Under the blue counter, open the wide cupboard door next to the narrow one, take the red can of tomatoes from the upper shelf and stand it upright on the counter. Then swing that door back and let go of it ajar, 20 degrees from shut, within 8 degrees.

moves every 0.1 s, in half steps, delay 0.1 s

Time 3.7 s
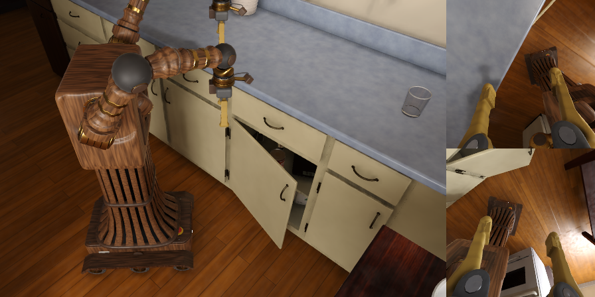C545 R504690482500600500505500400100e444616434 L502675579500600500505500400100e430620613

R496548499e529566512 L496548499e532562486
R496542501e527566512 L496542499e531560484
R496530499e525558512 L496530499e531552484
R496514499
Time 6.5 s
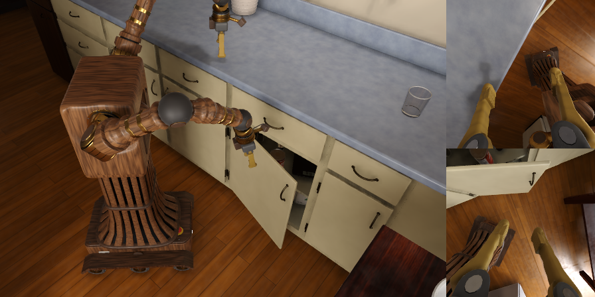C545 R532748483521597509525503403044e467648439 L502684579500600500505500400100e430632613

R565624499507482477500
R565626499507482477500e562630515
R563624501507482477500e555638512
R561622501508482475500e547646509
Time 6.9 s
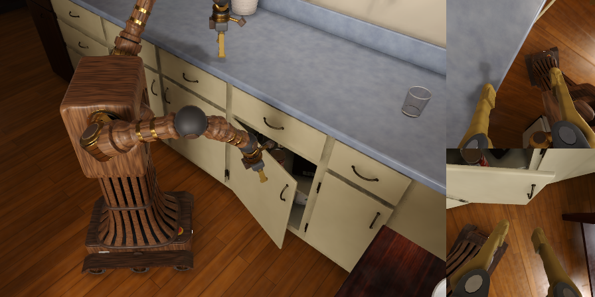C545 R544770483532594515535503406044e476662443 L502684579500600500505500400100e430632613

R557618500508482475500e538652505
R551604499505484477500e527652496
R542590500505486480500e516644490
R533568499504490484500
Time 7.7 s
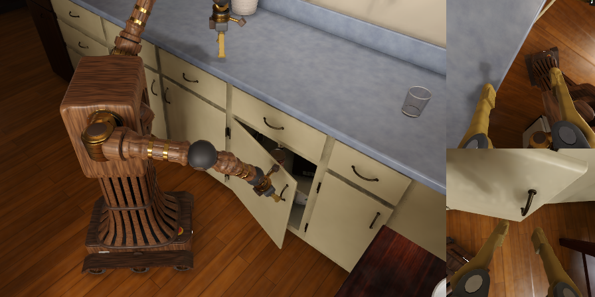C545 R559798482545585527549501413044e484696443 L502684579500600500505500400100e430632613

hold
hold
hold
hold
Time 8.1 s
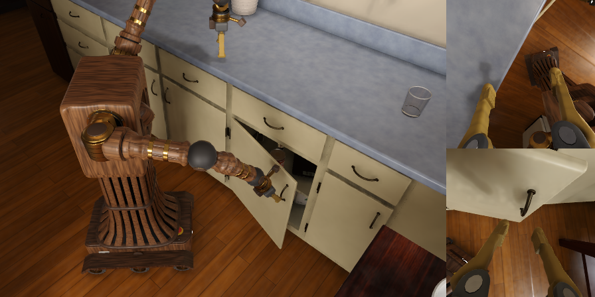C545 R559798482545585527549501413044e484696443 L502684579500600500505500400100e430632613

hold
R487492506
hold
hold
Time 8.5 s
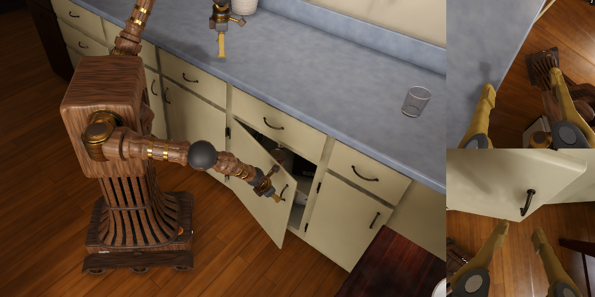C545 R559798482546585527549501413044e484696443 L502684579500600500505500400100e430632613

hold
hold
R504508513498500498494
R519520521498500498487
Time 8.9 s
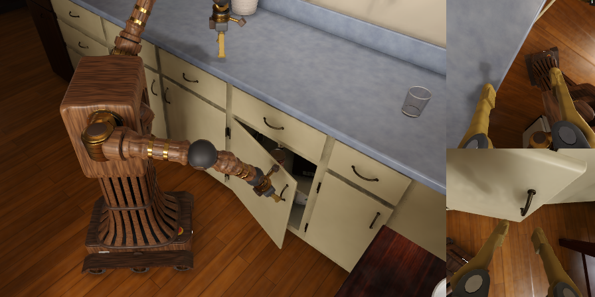C545 R559798482546585526549501413044e484696443 L502684579500600500505500400100e430632613

R531536527
R535538525500500498497
R527534520
R516526514500500500500
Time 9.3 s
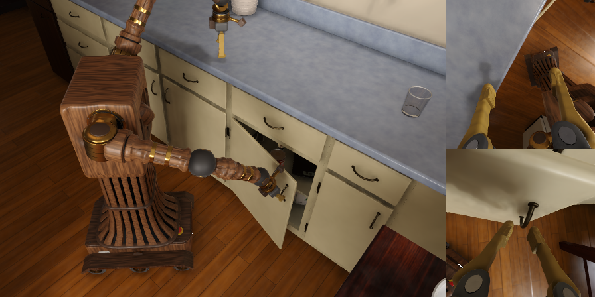C545 R566804487546585526549500413028e483708446 L502684579500600500505500400100e430632613

R503514508
hold
hold
R486488500500500498472
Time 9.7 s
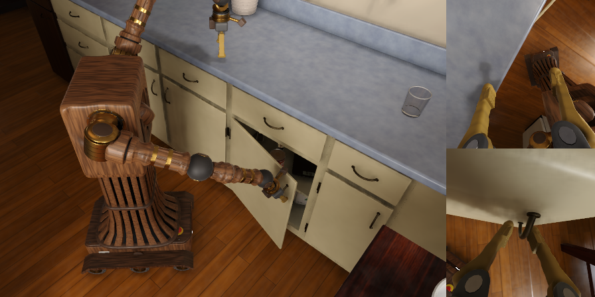C545 R569809488545585526549501413028e481720452 L502684579500600500505500400100e430632613

hold
hold
hold
hold
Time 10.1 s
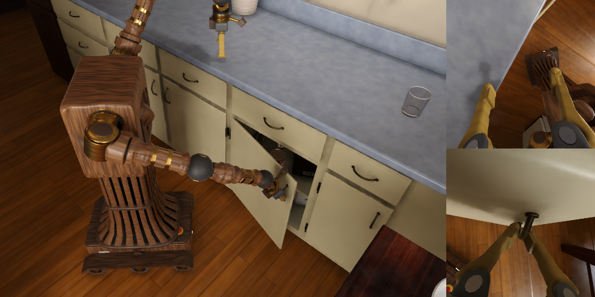C545 R569809487545585526549501413007e481720452 L502684579500600500505500400100e430632613

hold
R478486499498502498500
R468486495498504498500
R455488489498506498500
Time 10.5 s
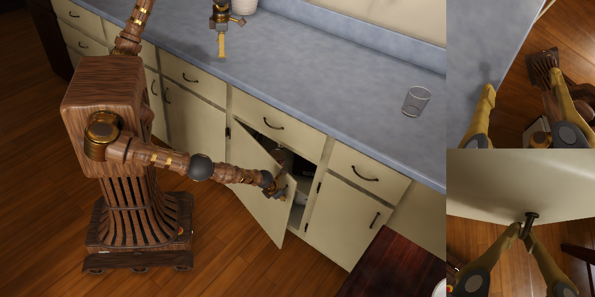C545 R569809487546585526549501413007e481720451 L502684579500600500505500400100e430632613

R445488486498508500500
R430490484500510502500
R415494484499510504500
R409498485499510504500
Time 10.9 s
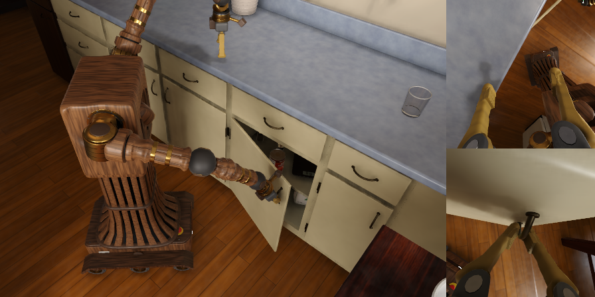C545 R561809483547585523543501410007e483709448 L502684579500600500505500400100e430632613

R413500487499510504500e505446592
R424498491497510504500e498468599
R427498489497510504500e492484582
R411498485497514504500e487488577 Le532508488
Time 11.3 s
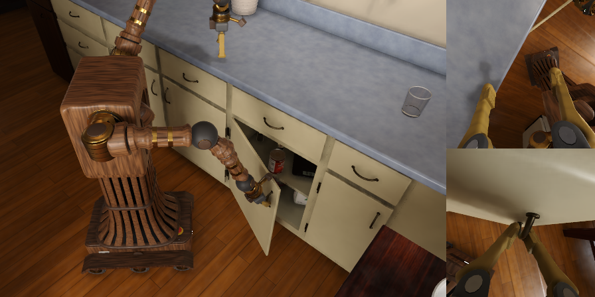C545 R551809479547586520537501407007e484695464 L502685579500600500505500400100e430632612

R390496478500520502500e484486570
R374496478500522502500e484482554
R365496481499524504500e490482529 L494498501
R364496488499522506500e494480511
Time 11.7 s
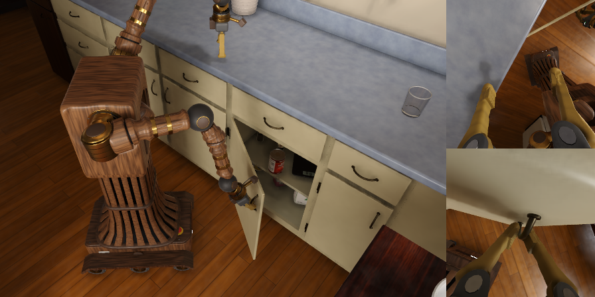C545 R533809475549586513526500403007e480690481 L502685579500600500505500400100e430632613

R364496492499522506500e498482500
R363496500499522504500e501488494
R364496507499524504500e504494486
R365496513501524504500e509496477
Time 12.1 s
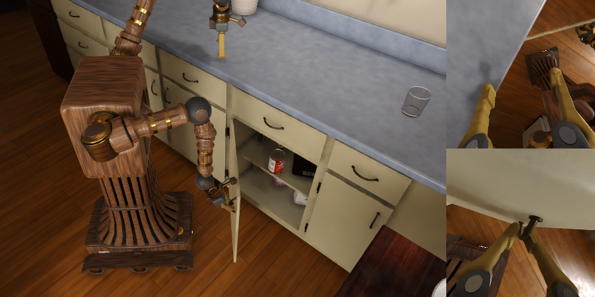C545 R511809473548587505512499401007e478686485 L502684579500600500505500400100e430632613

R368496519501522506500e513504467
R375498524501520504500e515516464
R383498528501520504500e519524452
R395498529501518504500e519528452
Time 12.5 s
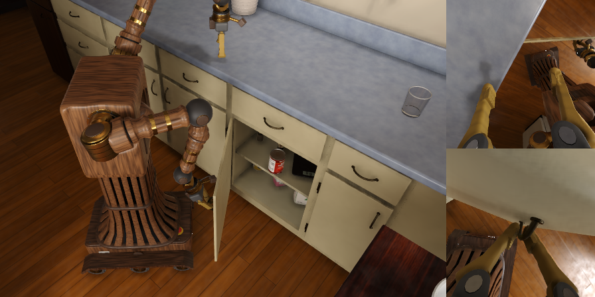C545 R489809476546589498498499400007e479686483 L502684579500600500505500400100e430632613

R409498527501516504500e516532456
R424498525501512504500e510530471
R436498523502510502500
R451498519502508502500
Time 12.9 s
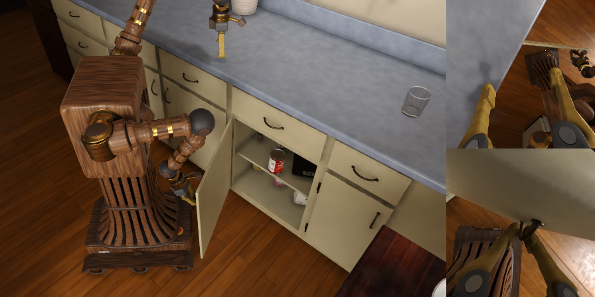C545 R474809481544589494488499401007e482692477 L502684579500600500505500400100e430632613

R462498515e501516494
R477498509e504508484
R487496504500500500500e504502484
R496496501500500500500e504492488
